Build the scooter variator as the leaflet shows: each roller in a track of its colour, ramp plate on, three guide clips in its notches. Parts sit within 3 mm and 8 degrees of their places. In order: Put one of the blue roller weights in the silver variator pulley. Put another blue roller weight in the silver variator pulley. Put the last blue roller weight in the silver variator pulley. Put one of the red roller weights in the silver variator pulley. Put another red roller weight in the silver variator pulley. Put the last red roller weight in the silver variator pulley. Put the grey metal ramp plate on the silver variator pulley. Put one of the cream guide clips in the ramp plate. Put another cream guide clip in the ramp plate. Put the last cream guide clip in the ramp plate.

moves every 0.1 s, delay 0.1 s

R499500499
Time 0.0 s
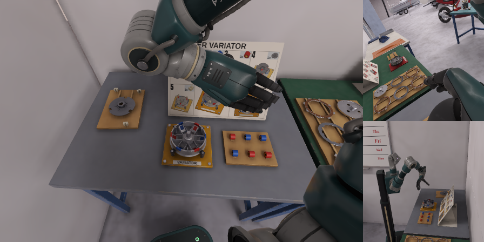C553 R539558321563555555567500425096t515488623i521606624m504606625r487607622l472604602e552487293

Rm500498500
Ri498500500m500481499r500489501l500498501
R499499498i496500500m500456485r500458494l502476507
Ri495500500m502446462r502437467l506446496
Rm502461457r503451448l507440468
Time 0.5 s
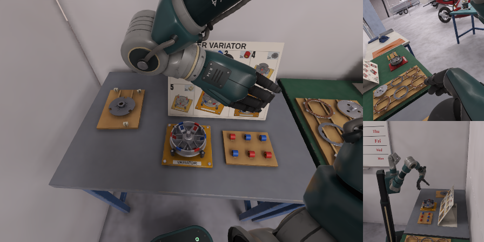C553 R539558321563555555567499425091t515488623i519605624m504582622r487588622l472597606e551487293

Ri498500500m502484470r502479458l505463455
Rl501490466
Rm500499494
Rm500500496r500500498l500502495
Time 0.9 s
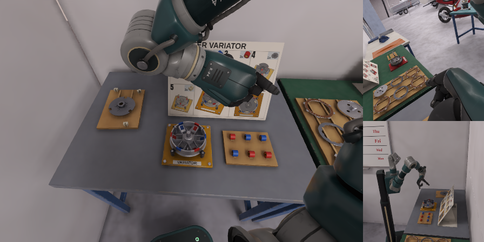C553 R539558321563555555567499425072t515488623i515605624m506544578r490539571l479538566e552487293

Rr500500498l500501497 B499501496
Rr500500498l501500498 B496504485
Rr500500498 B492508470
B487513454
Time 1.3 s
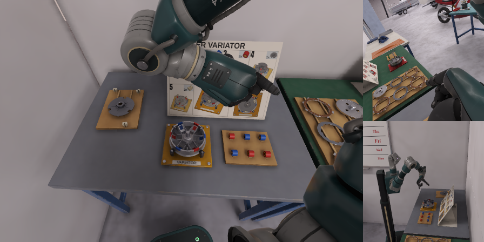C553 R539558321563555555567499425072t515488623i515606624m506544575r490539568l478539560e551487293

B484517442
Rr500501499 B481520432
B480522425
B480523422
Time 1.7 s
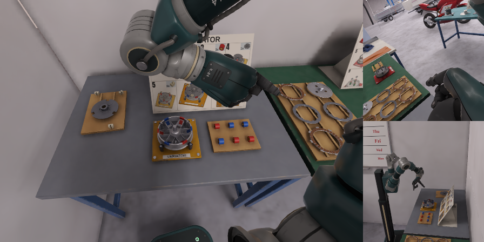C553 R538557321563555555567500425072t515488623i515606624m506544575r490539567l479539560e551487293

B480523422
B481521425
B482519431
B485517441
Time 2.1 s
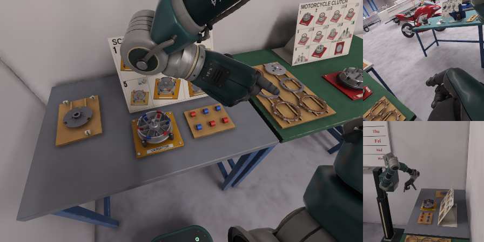C553 R538558321563555555567499425072t515488623i515606624m506544575r490540567l479539560e551487293

B488513454
B491509469
B495504484
hold
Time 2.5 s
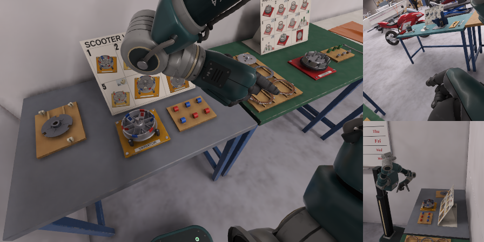C553 R539557321562555556567499425072t515488623i515606624m506544575r490540567l479539560e552487294

hold
hold
hold
hold
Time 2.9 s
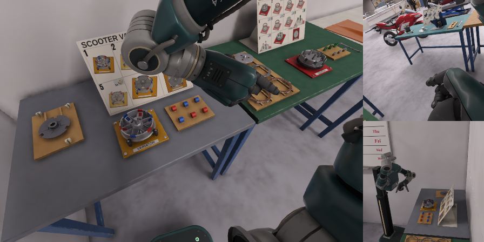C553 R539558321562555555567499425072t515488623i515606624m506544575r490540567l479539560e551487293

hold
R499502498500501501500
R499505498499502503500
R498509496497504506500
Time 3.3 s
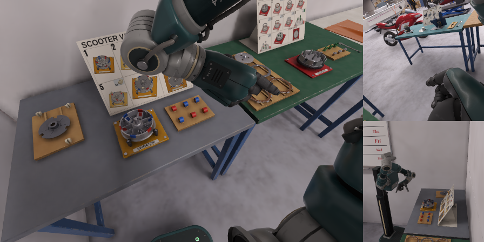C553 R538558321562555555566500425072t515488623i515606624m506544575r490540567l479539560e552487293

R497514494496507508500
R496519492495509511500
R493522490494512514500
R490524487493515517500
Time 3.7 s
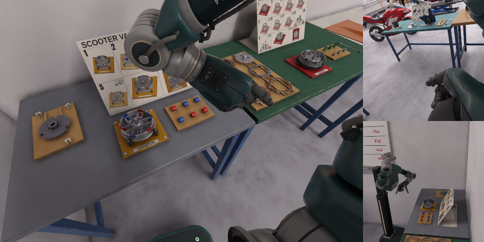C553 R538564319561564547559502420072t515488623i515606624m506544575r490540567l479539560e554490296

R486526485492518519500e515513511
R482528484491521520500e516515511
R477527483490525522500e519518512
R471524483489529523500
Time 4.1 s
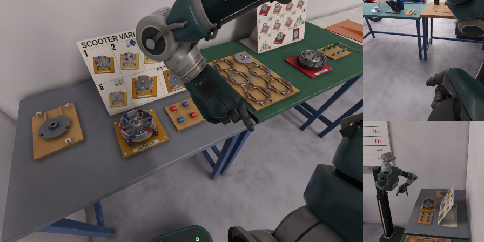C553 R532575313551582525537505407072t515488623i515606624m506544575r490540567l479539560e560495300

R465520485488533524500
R460515489486537524500
R455509497485541523500
R453503507483545522500e528531509
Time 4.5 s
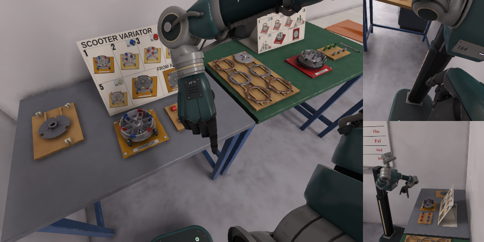C553 R518584306526596492492494400072t515488623i515606624m506544575r490540567l479539560e569504305

R453497519482549521500e530532506
R456492534479553520500e532535504
R460489550478557517500
R464489561477557512500
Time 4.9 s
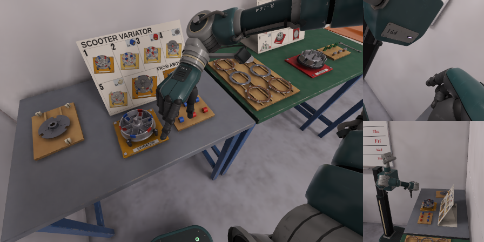C553 R497583312483592465439462430072t515488623i515606624m506544575r490540567l479539560e580516308

R469490564478554507500e520529501
R475493565477550504500e516527501
R484495568476549504500e515525500
R494498570475548504500e513522499
